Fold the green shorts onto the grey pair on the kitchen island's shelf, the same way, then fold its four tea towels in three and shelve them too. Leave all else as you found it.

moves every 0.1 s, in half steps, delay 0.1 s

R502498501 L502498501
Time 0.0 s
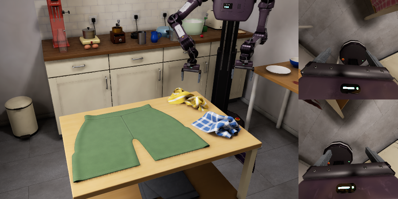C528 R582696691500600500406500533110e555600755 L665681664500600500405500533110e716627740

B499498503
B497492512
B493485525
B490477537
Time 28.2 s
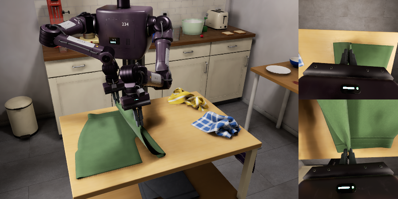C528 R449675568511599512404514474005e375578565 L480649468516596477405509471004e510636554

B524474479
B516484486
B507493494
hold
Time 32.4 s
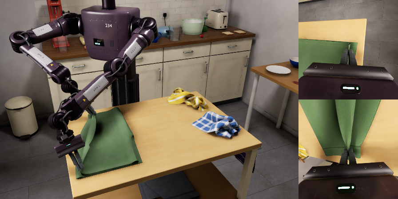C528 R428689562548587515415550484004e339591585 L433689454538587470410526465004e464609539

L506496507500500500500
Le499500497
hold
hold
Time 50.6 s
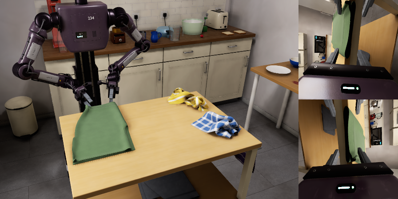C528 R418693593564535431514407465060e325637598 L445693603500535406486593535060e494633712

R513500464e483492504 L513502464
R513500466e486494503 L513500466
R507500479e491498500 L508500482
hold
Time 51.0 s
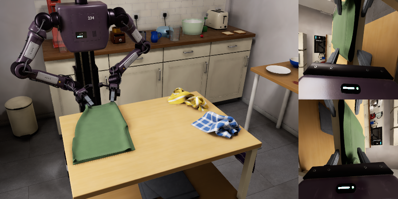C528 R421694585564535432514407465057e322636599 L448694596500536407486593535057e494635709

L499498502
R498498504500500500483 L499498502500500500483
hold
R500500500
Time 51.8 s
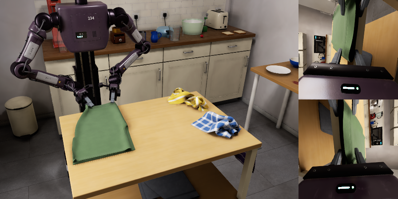C528 R421693586564536432514407465025e322636599 L448694596500536407486593535025e494635709

L499498502
L499498502
hold
R499500502500500500487 L499500502500500500490
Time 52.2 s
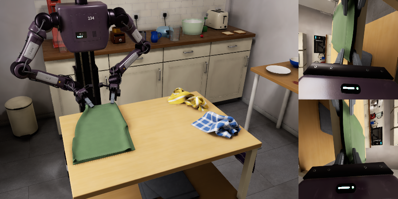C528 R421693586564536432514407465018e322636599 L448693596500536407486593535018e494635709

L499500502500500500490
L499500502500500500497
L499498502
hold
hold
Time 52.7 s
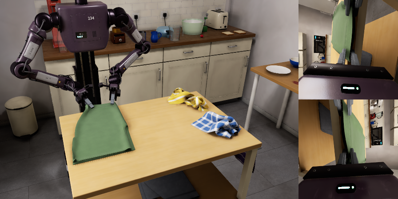C528 R421694586564536432514407465012e322636599 L448693596500536407486592535014e494635709

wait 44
R499498502500500500494 L499500502500500500494
R499498502500500500494 L499500502500500500494
R499500502500500500494 L499498502500500500494
hold
L499500502
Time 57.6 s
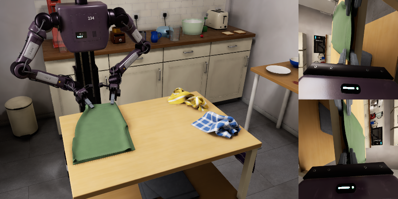C528 R421693586564535431513407465007e322636599 L448693596500536407486592535011e494635709

hold
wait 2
L498502504500500500490
hold
hold
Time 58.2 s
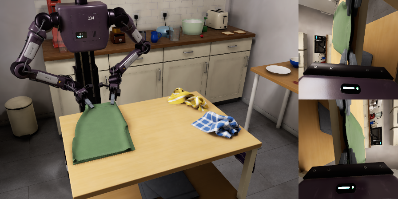C528 R421693586564535431513407465007e322636599 L448693596500535406486593534006e494635709

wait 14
L498506504
hold
hold
R499502502
hold
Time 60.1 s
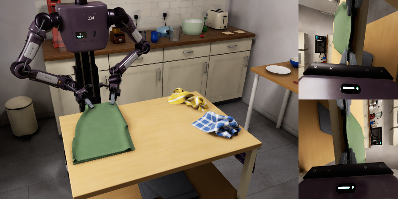C528 R421693586564535431513407465006e322636599 L448693596501534406486593534005e494635709

hold
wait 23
R498498506507500503500 L498500506510502502500
R497492507513500506500 L497494507517502505500
R496486509520500509500 L495488511525500509500
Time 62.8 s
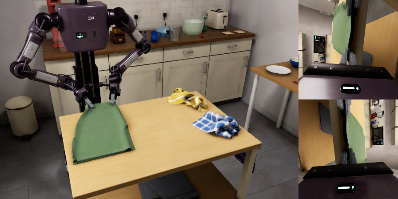C528 R421692586563540433515409461006e320634598 L448692597499540408485591539005e496634709

R495478511528500512500 L494482513528500510500
R495474511529500513500 L495476511529500513500
R495474511530500511500 L495474511529500513500
R495472511530498511500 L496472509530500511500
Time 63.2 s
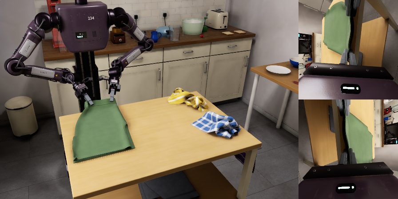C528 R420687588558561446524424440006e314628594 L447687599494561421476576560005e501629709

R498468510528498510500 L495470511530502511500
R497468512528500510500 L495468511528502512500
R497468512526500509500 L496468509526500511500
R500470511523498508500 L495472507524500510500
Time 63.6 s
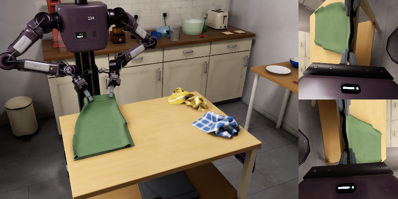C528 R420680590553574459529439426006e308618590 L446680601488575435471560575005e508625707

R496476509518498508500 L495476507518500508500
R498480510517498507500 L495478507517502507500e505504483
R498482510517500505500 L495480507517502507500e498514475
R498482510517500505500e517508490 L495482507517500507500e487532466
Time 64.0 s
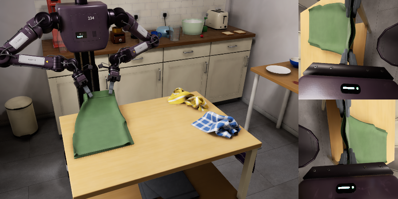C528 R420675591550580468531449420006e306615590 L446676601484581444469550581005e509626703

R494482508515498506500e530514482 L495480507515500506500e475544457
R495482507515498506500e536514478 L495480507515500506500e471550442
R495480507517500507500e542512473 L497480507517500505500e469550425
R495480507516500509500e544506469 L492478503515502506500e504518406
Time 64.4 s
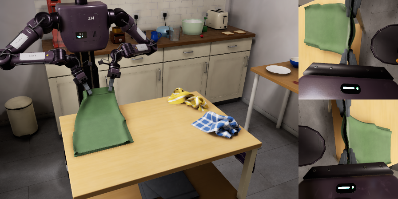C528 R419670592547585477533459415006e312617585 L445671602481586452467540585005e504635692

R498482506514500508500e540498469 L490478502515504506500e559466390
R498482506515500506500e533490469 L499484508517502505500e580430397
R498480506515500506500e528486471 L502484510517500505500e564430419
R497478507515500506500e528482471 L500480511517500507500e544438434
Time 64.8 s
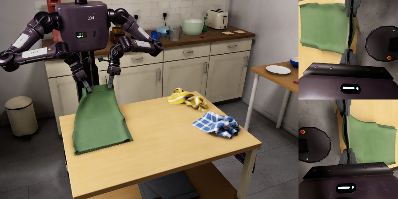C528 R418666592543589486535470411006e319615579 L445666603478590461466530589005e517624672

R496470509518500508500e529472464 L496470509520500509500e537430429
R498462510524498510500e530458461 L496460509526500509500e534420427
R496452509526500511500e526444461 L496452509528500510500e526420435
R496446509526500511500e519434462 L496446509528500512500e520422450
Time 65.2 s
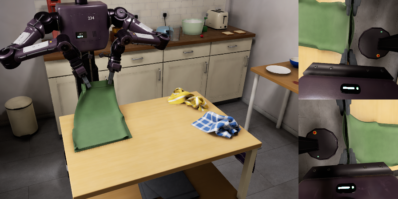C528 R418658593536593501536487408006e325606571 L445658604472593477464512592005e525607657

R495440511522500510500e514430467 L495440511524502510500e515428461
R496436509521500507500e509430475 L493436510520502509500e510430467
R496434509519500506500e506430481 L493434510518500508500e507434475
R496434509518500508500e505430485 L494434508518500508500e504436480
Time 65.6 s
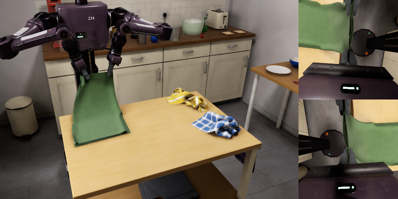C528 R417644595530594515536503407006e327591565 L444645606466594491464496593005e528592650

R496434509518498508500e501430492 L496434509518502508500e503438484
R498436510519498506500e500432496 L496434509518502508500e502436490
R499444508517500505500e498442499 L497444507517500507500e501444494
R497458507513500506500e499456502 L495458507513500506500e499456493
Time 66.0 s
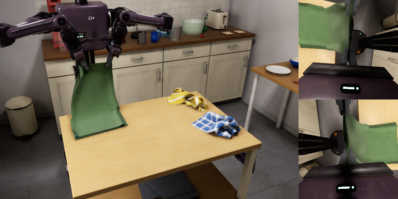C528 R417631596526593528536517409006e327576564 L444631607461592504465482592005e528578649

R498476506507500503500e499474502 L496476505507500503500e498474495
R498490504
L499498502
hold
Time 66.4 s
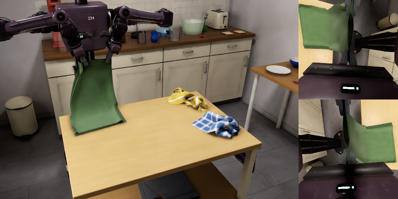C528 R416628597524592531536521409006e327572564 L444628608460591507465478591005e528575648

R499498502
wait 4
R493494501 L493496501502500501500
R487490501502500501500e486486507 L487492501e492484488
R480484502e477474512 L479488498503500499500e491472481
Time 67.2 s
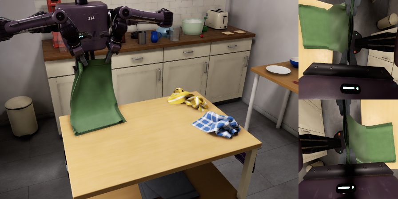C528 R415627596524592531536522409006e326571565 L442627607460591507465477591005e528573647

R473478501502500501500e471470516 L475486498e488472477
R470478500504500502500e468472519 L471486496502500501500e488472477
R471480501504500502500e470474520 L474486495e488470482
R480482500e478480516 L479488498502500501500e489472484
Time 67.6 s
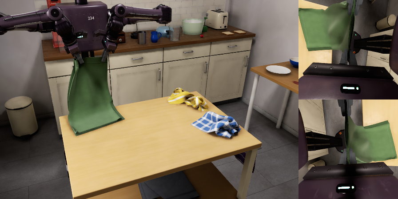C528 R409623596524591533536523410006e319565569 L437625606460591508465476591005e525567643

R487486501502500501500e484486511 L487492501e491482490
R492492503 L493496501502500501500e496492494
hold
hold
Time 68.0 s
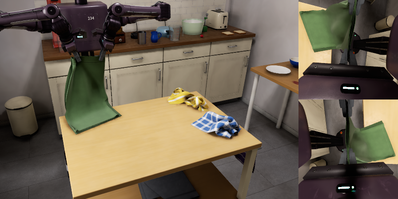C528 R407621596523591533536524410006e316563571 L435624606460591509465475590005e524564642

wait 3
L500500504
hold
L500500504
hold
hold
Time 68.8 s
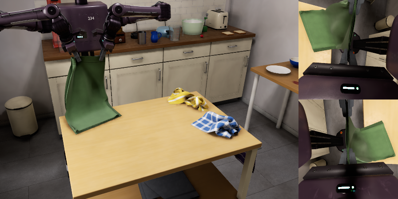C528 R408621596523591533536524410006e317563571 L435624606460591509465475590005e524564642

R506490492496500498500e502484501 L508492492494500498500e499484506
R516484479491500496500e505472504 L515482480489500495500e502466512
R525476467483500493500e511472500 L524474469483500493500e500468515
R531470459478500490500e516476498 L532468462480498491500e501474518
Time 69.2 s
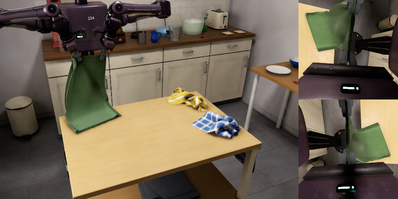C528 R411619591526593527536516408006e318558571 L438621601463593502464484592005e524559645

R535468454476500490500e518472499 L534464456475500491500e499466523
R535468454478502490500e517462505 L534464456475500491500e498464525
R535468454477502492500e518464504 L533464455476500490500
R533466453475500491500e519474502 L533464455476500490500
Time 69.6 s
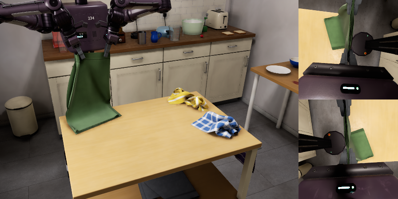C528 R420611579533594508537495407006e321551572 L447612590470594483464505593005e524552650

R532466453476500490500 L533464453475500491500
R532466453476500490500 L532462453475498491500
R532466453476500490500 L530462452476498490500
R528466451476500490500 L528462451476500490500
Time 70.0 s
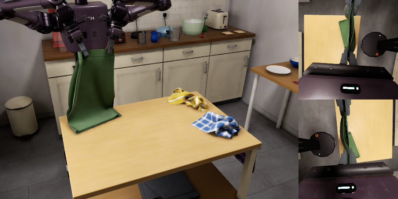C528 R426605570540592494536479409006e325547572 L453605580476592469464521591005e524550652

R526466450477500492500 L525464452477500492500
R524464449479500493500 L523464451477500492500
R522464449480502491500e507486503 L522462449478500490500e494486499
R521464448480500491500e507486503 L521462448480500491500
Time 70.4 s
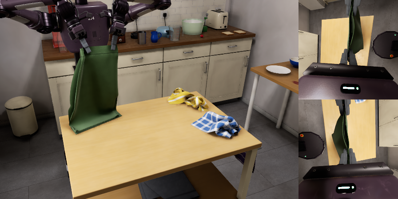C528 R432597558545587480534463414006e327545572 L459597569481587454466538586005e523548652

R518462449480500491500 L520462450479500493500
R519462447480500491500 L520464450479500493500
R521462448480500491500 L521464448480500491500
R520462450479500493500 L521464448480500491500
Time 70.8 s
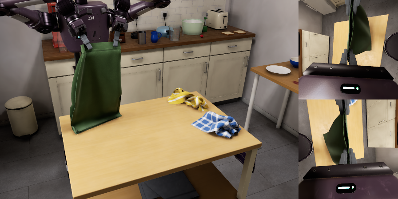C528 R437589546550580468532448420006e329543572 L464589556486580442469552579005e522546651

R520462450477500492500 L520462450479498493500
R519464452480502491500 L519464452479498493500
R515470461483502493500e508494501 L514470463483500495500
R509476474487500494500 L509478474487500494500
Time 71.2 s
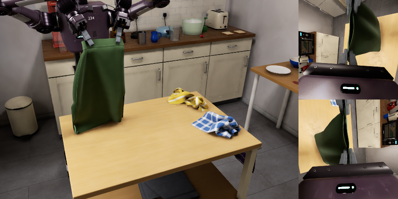C528 R441582535554572457528436428006e331542572 L468582546490572431472564571005e521546649

R505486489 L506486487493500497500
hold
hold
L498498504498500499500
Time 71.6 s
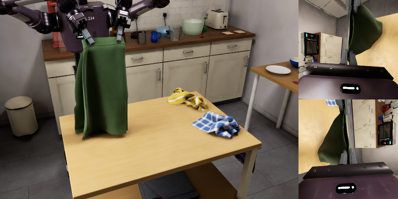C528 R442581533555570455527434430006e331542573 L469581544491570429472566569005e521546649

hold
hold
hold
hold
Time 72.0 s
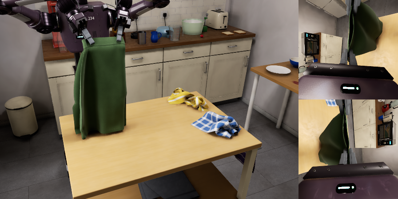C528 R442581533555570455527434430006e331542573 L469581544491570429473567569005e521546649

hold
R498496504
hold
hold
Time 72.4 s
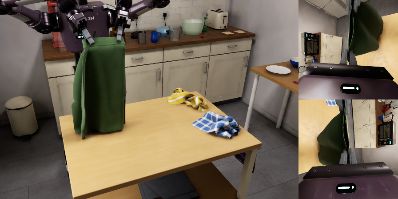C528 R442581533555570455527434430006e331542573 L469581544491570429473567569005e521546649

hold
hold
hold
hold
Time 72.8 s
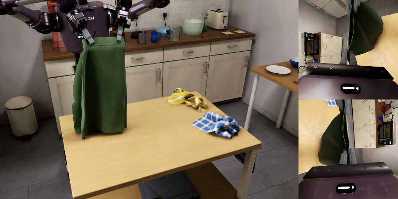C528 R442581533555570455527434430006e331542573 L469581544491570429473567569005e521546649

hold
hold
hold
hold
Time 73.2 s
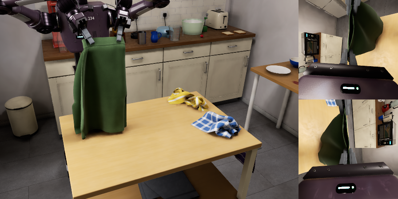C528 R442581533555570455527434430006e331542573 L469581544491570429473567569005e521546649

hold
hold
hold
hold
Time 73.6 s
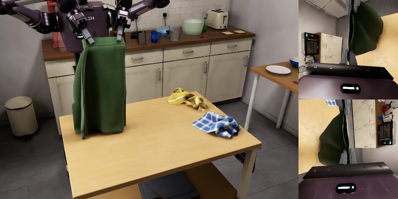C528 R442581533555570455527434430006e331542573 L469581544491570429473567569005e521546649

hold
hold
hold
hold
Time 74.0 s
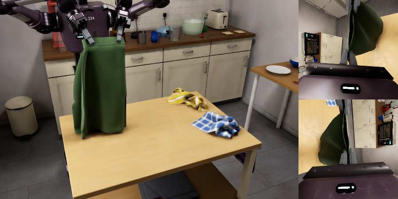C528 R442581533555570455527434430006e331542573 L469581544491570429473567569005e521546649

hold
hold
hold
hold
hold
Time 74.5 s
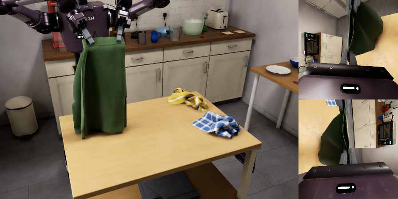C528 R442581533555570455527434430006e331542573 L469581544491570429473567569005e521546649

hold
hold
hold
hold
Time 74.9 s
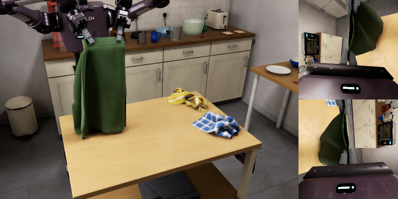C528 R442581533555570455527434430006e331542573 L469581544491570429473567569005e521546649

hold
hold
hold
hold
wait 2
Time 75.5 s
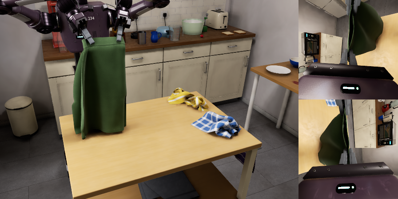C528 R442581533555570455527434430006e331542573 L469581544491570429473567569005e521546649

hold
hold
hold
hold
R494504513502500501500 L494504513502500501500e499496502
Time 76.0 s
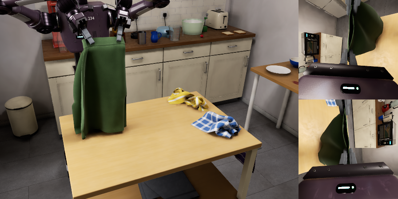C528 R442581533555570455527434430006e331542573 L469581544491570429473567569005e521546649

R489510526507500503500 L490510524507500503500
R484518537511500505500 L484518537513500506500
R481524544515500506500 L481524544515500506500
R479526548517500507500 L481528548517500507500
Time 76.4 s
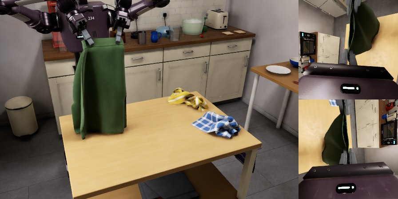C528 R439585540552576461530441425006e330542573 L466585550489575435470560574005e521546650

R481526548517500507500 L481528548518500508500
R482528547517500507500 L482528547519500506500
R482530547518500508500 L480528546519502506500
R480530546518500508500e496504498 L480530546517502507500e501502503
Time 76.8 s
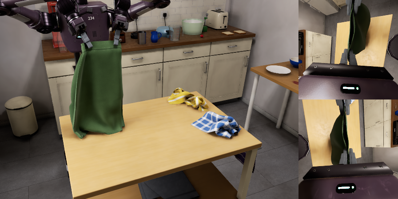C528 R436591549548582470532451419006e329543572 L463591559485582445468549581005e522547651

R482530547517500505500e496504500 L480530546517500507500
R482530547517500505500 L482530547517500507500
R481532544517500507500 L483532545518500508500
R483532543517500507500 L483534543519500506500
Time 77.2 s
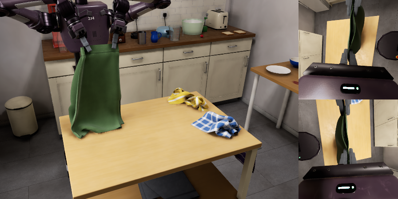C528 R431599559543588482534466413006e327545572 L458599570480588457465535587005e523548652

R484534541517500507500 L484534541517500505500
R484534541517500507500 L483534543517500507500
R483534543517498505500 L483534543517500507500
R483534543517500505500 L483534543517500507500
